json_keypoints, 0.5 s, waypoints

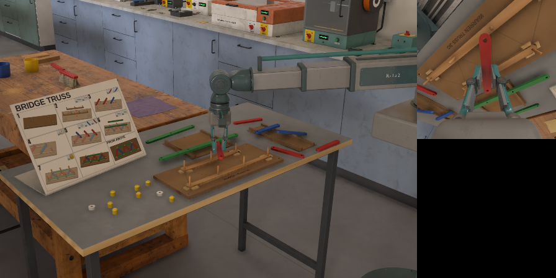R 500 579 90, -1 1 -100, 56 83 0, 19. Base. Camera -703 1674 790, 70 -61 -38, -65 -76 1
{"arm": {"points": [500.5, 578.3, 209.6, 488.8, 562.9, 89.6, 510.7, 595.0, 89.6]}, "base": [0.0, 0.0, 0.000]}

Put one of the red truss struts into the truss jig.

{"arm": {"points": [494.8, 601.3, 197.7, 490.3, 592.4, 77.7, 500.2, 609.8, 77.7]}}
